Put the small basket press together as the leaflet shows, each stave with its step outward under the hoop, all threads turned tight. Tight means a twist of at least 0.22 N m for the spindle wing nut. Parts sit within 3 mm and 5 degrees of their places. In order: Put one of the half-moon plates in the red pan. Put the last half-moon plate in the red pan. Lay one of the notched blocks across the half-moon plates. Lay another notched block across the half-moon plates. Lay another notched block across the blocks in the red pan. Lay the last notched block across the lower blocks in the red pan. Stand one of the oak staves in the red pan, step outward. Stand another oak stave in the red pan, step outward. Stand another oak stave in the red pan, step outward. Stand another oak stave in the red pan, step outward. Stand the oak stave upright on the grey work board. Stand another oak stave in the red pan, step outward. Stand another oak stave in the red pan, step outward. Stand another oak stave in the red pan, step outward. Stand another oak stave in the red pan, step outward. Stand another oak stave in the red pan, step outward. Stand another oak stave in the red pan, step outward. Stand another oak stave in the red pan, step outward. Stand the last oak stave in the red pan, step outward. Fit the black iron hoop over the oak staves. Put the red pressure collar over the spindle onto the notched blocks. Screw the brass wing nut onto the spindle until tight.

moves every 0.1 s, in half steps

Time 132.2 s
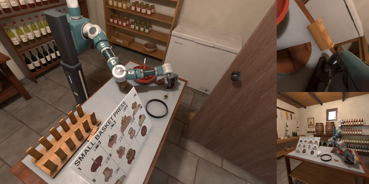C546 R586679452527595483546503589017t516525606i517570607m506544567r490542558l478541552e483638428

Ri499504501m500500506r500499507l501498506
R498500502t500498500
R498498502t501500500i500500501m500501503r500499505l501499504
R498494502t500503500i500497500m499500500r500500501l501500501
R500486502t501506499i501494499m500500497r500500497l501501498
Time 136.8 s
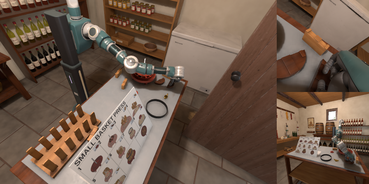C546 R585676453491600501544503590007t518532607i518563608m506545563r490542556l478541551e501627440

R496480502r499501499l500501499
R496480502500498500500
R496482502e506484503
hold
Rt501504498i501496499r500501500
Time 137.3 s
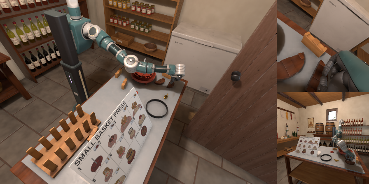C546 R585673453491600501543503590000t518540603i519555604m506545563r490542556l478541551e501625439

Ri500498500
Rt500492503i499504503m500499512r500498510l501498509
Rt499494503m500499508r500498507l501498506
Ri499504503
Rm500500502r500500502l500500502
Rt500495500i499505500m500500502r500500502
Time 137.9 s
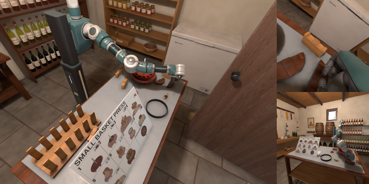C546 R585673453491600501543503590001t517535606i518559608m506543571r490541563l479539557e501625439

R497498506500502500500t500489501i499510500m500500502r500500502
R497498510500506498500i499511500m500500502r500500502l500500501
R497500512500506498500t499492502
R497504508500504500500t500497500
R497508506500502500500
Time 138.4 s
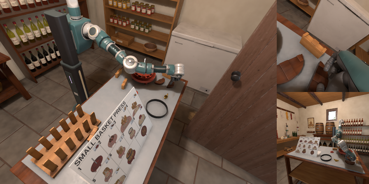C546 R585673454491600502546503589018t517524607i517570608m506543574r490541566l478539559e500626438

R498512504
R496516502
R496516502
R496514502
R496512502
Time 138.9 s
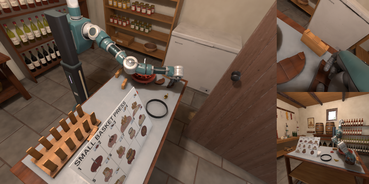C546 R585678455491600502547503588018t517524607i517571608m506543574r490541566l478539559e500628439

R496508502
R496506502
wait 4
Rt499499500
Ri499500500
hold
hold
Rt501505500i501494500
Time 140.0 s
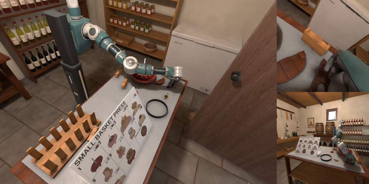C546 R585679455491600502547502588019t517523606i517570608m506543574r490541566l478539559e500628439

Rt501511500i501489500
Rt501511500i501489500
Rt500508500i500495500
Rt500501500i500499499
Rt500498498i501495497m500500499r500500498l501500499
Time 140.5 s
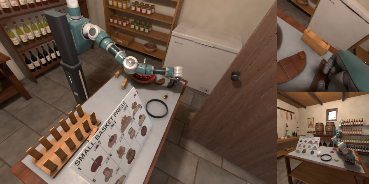C546 R585679455491600502547502588006t517532607i518563608m506543574r490541566l478539559e500628439

Rt500499497i501494497m500500497r500500497l501500497
Rt500503497i501491497
Ri501493498m500500497r500500497
Rt500506497i501492497m500500497r500500497l500500498
Rt501506497i502491496m500500497l500500498
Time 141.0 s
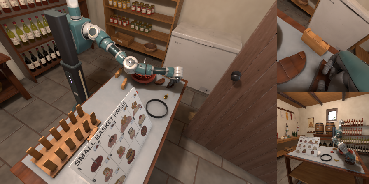C546 R585679455491600502547502588007t517530606i518561608m507543569r490540561l479539556e500628439

Rt501503498i501495498m500500499r500500499l500500499
Rt500499500i500499500m500500502r500500502l500500501
Ri500501500r500500502
Rt500498500i500502500
Rt499497500i499503500
Rt499496500i499504500
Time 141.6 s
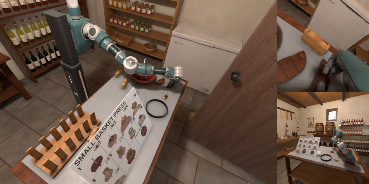C546 R585679455491600502547502588009t517529606i518562608m507543571r490540563l478539556e500628439

Rt500498500i499504500
Ri499504501
R496500502i499503501
R496500502502500498500
R496502502504500498500
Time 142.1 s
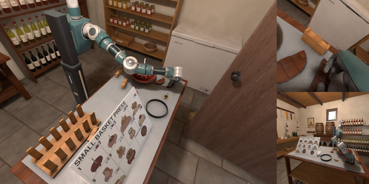C546 R585679454492600503547502588013t517526606i517566608m507543571r490540563l478539556e500628439

R496502502504502498500
hold
Ri500499500
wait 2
Rt501505501i501494500m500500504r500500503l500500504
hold
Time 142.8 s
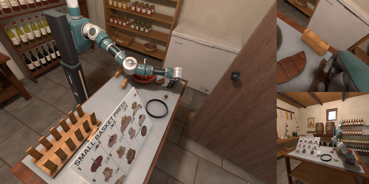C546 R585679455492600504547500588013t517527606i517566608m507543571r490540563l478539556e500629439

Ri501494499r500500503
Rt500503500i500500499
Rt499500499i500499499
Rt500500498i501496498m500500499r500500499l501500499
Rt500500498i501494498m500500497r500500497l501500498
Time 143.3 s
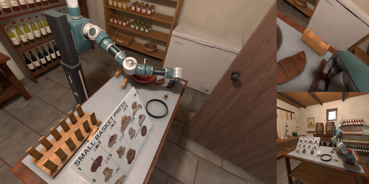C546 R585679455492600505548499588007t517531606i518563608m507543574r490540566l478539560e500629439

Rt500501499l501500497
Rt500503499m500500497r500500497
Rt500504499i501494498m500500497r500500497l500500498
Rt500504498m500500497l500500498
Rt500505498i501492497m500500497r500501497l500500498
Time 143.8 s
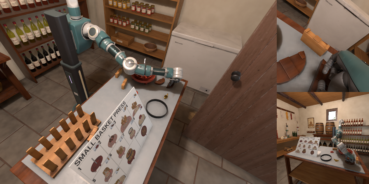C546 R585679455493600505548499588007t518531606i518562608m507543570r490540562l479540556e499629439

hold
R496500502t500506497i501491496m500500497r500501498l500501498
R496496502
R496492500t501507496i502490495m500500497r500501498l501501498
R496488502
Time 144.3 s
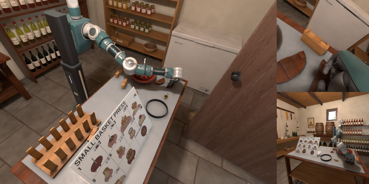C546 R585679454492600505548500588007t518531607i518562608m507543565r490542558l479541553e499629438

R496484504m500501498r500501498l500501498
R496482504
R498482502
R498484502m500501499r499501499l500500499
R496486502
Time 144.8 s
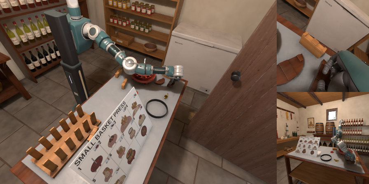C546 R585675455492600505548500588007t518531607i518562608m507545563r490543556l478542551e499628438

R496486502
R496490502
hold
hold
R496496502
R496492502
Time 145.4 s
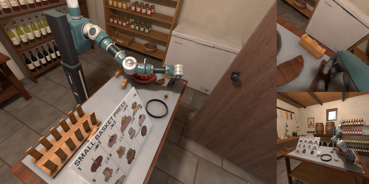C546 R585673455492600505548500588008t518531607i518562608m507545563r490543556l478541551e499628438

R496484502e506480505
R496476502e506468505
R496466502e506460505
R496458502e506458505
R498448502e507454507
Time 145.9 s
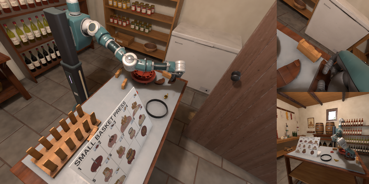C546 R585665455492600505548500588008t518531607i518562608m507545563r490543556l478541551e499620437

R496448502e507454507
R496450502e505454507
R496456502e506454505
R496460502e507458507
R496460502e505458507
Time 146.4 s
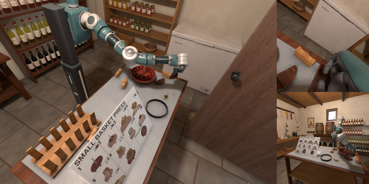C546 R585654455493600504548500588008t518531607i518562608m507545563r490543556l478541551e499609437

R496460502e505458507
R496460502e507458507
R496460504e507458507
R496460502e507456507
R496458502e507454507
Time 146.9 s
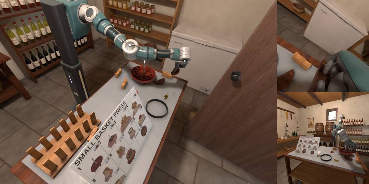C546 R585642455492600505548500588008t518531607i518562608m507545563r490543556l478541551e499599437

R496458502e507454507
R496456504e507454507
R496454502e507454507
R496456502e507454507
R496458502e507454507
